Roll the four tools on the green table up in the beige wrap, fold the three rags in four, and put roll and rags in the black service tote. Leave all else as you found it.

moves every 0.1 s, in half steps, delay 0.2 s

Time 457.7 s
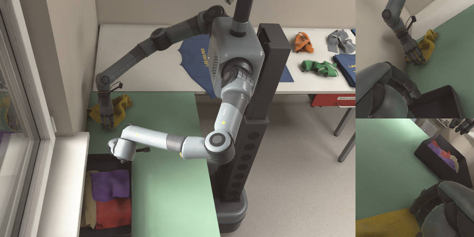C546 R439833564500600499519499402045t517516623i526577625m506578624r485578621e500741621 L465798483496600508542509409033t517478624i526429624m506428624r485428621e553720436

hold
R500508503
hold
hold
R502508501498502499500
hold
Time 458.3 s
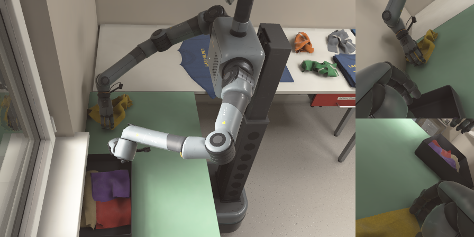C546 R439833564500600499519499402045t517516623i526577625m506578624r485578621e500741619 L465798483496600508541509409033t517478624i526429624m506428624r485428621e553720436

R502508501498500499500t500501501
hold
hold
Rt500505500i500495500m500495500r500495500
R500508503
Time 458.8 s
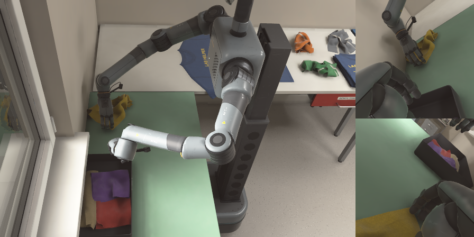C546 R439833564500600499518499402045t517516624i526577625m506578624r485578621e500741619 L465798483496600508541509409033t517478624i526429624m506428624r485428621e553720436

R502506501i500495500m500495500
Rt500505500i500495500m500495500r500495500
Rt500505500i500495500m500495500r500495500
Ri500495500m500495500
Rt500506500i500495500m500495500r500496500
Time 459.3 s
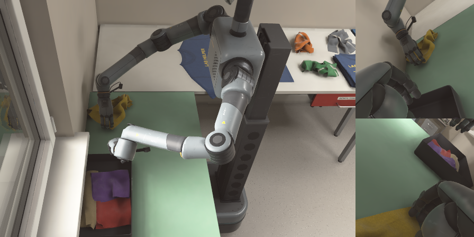C546 R439833564500600500518500402037t517518624i526571625m506572624r485573621e500741620 L465798483496600508541509409033t517478624i526429624m506428624r485428621e553720436

Rt500506500i500495500m500495500r500496500
Rt500506500i499495500m500495500r500496500
Rt500507499i499495500m500495500r500495500
Rt500507499i499494500m500495500r500496500
Rt500507500i499494500m500495500r500496500
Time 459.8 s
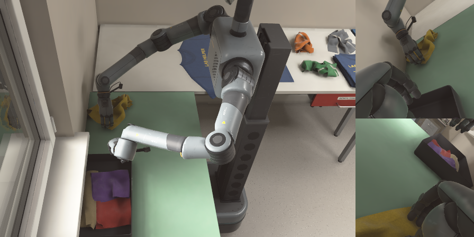C546 R439833564500600499518499402025t517523624i525564625m506564624r486566621e500741620 L465798483496600508541509409033t517478624i526429624m506428624r485428621e553719436

Ri499494500m500495500r500495500
R502506501t501505500i499494500m500495500
Rt501507500i499494500m500495500r500495500
Rt501507499i499493499m500495500r500495500
Rt500507500i499494499m500495500r500495500
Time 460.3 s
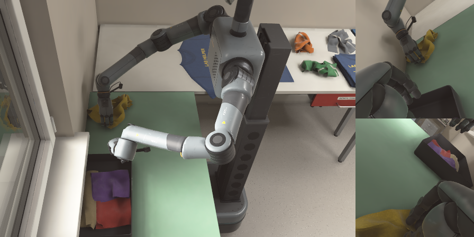C546 R439833564500600499518499402009t516530624i524554625m506556625r486559621e500741620 L465798483496600508541509409033t517478624i526429624m506428624r485428621e553719436

Rt500506500m500495500r500495500
Rt500506500m500495500r500495500
Rt501508498i500495498m500498499r501494500
Rt502520493i499489496m500495497
Rt504531486i499483492m500492495
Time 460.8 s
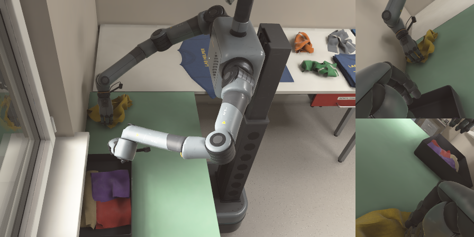C546 R439833564500600499519499402000t516535625i524549625m506549625r487551621e500741620 L465798483496600508541509409033t517478624i526429624m506428624r485428621e553719436

Rt505535484i498481491m500490495
hold
hold
hold
hold
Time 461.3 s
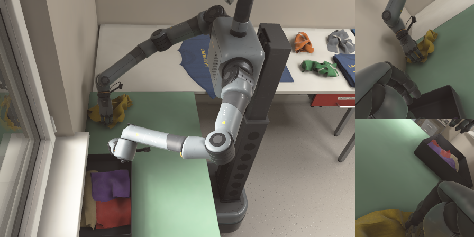C546 R439833564500600499519499402000t516537624i523547624m506549625r487547621e500741620 L465798483496600508541509409033t517478624i526429624m506428624r485428621e553720436

hold
hold
R502508501
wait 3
R502506501
hold
hold
R502508501
hold
hold
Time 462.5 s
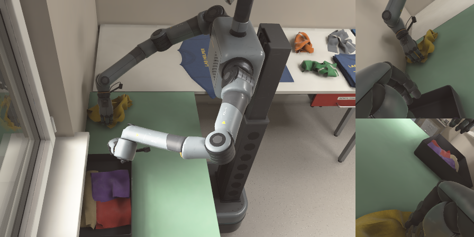C546 R439833564500600499519499402000t516537624i523547624m506549625r487547621e500741620 L465798483496600508541509409033t517478624i526429624m506428624r485428621e553720436

hold
R500498500
R502494501
R502486501
R503478500
R501474498
